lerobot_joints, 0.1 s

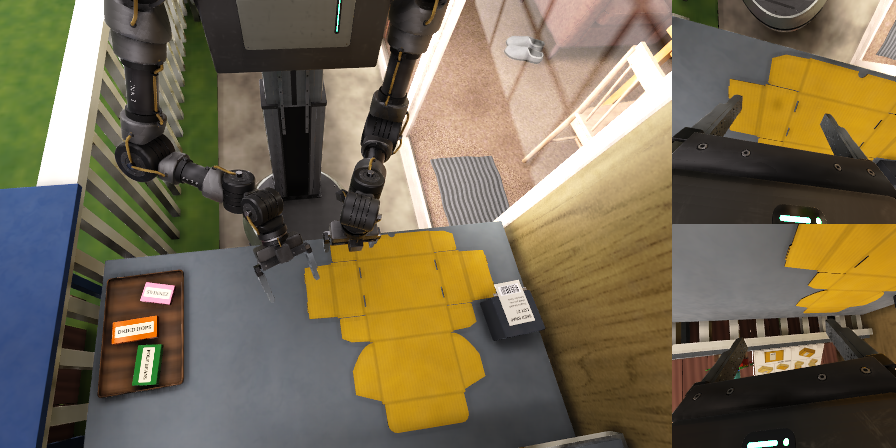R joints 23 21 -67 103 24 -55 26, 543 -57 155, 77 26 -58, -37 93 -8, 110. L joints 12 -5 -23 101 1 -114 23, 447 98 131, 0 0 -100, 0 100 0, 110. Torso joints 921. Base. Camera 758 -51 1023, -38 13 -91, 14 99 8
{"right_j1.pos": 22.8, "right_j2.pos": 21.2, "right_j3.pos": -66.9, "right_j4.pos": 102.8, "right_j5.pos": 24.2, "right_j6.pos": -55.3, "right_j7.pos": 26.5, "right_grip.pos": 100, "left_j1.pos": 11.9, "left_j2.pos": -4.9, "left_j3.pos": -23.1, "left_j4.pos": 100.9, "left_j5.pos": 0.6, "left_j6.pos": -113.7, "left_j7.pos": 23.0, "left_grip.pos": 100, "t1.pos": 920.8, "forward.pos": 0.0, "left.pos": 0.0, "turn_left.pos": 0.0}

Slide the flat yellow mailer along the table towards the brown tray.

{"right_j1.pos": 16.4, "right_j2.pos": 17.6, "right_j3.pos": -63.0, "right_j4.pos": 102.9, "right_j5.pos": 35.2, "right_j6.pos": -64.1, "right_j7.pos": 22.4, "right_grip.pos": 100, "left_j1.pos": 11.9, "left_j2.pos": -4.9, "left_j3.pos": -23.1, "left_j4.pos": 100.9, "left_j5.pos": 0.6, "left_j6.pos": -113.7, "left_j7.pos": 23.1, "left_grip.pos": 100, "t1.pos": 920.3, "forward.pos": 0.0, "left.pos": 0.0, "turn_left.pos": 0.0}
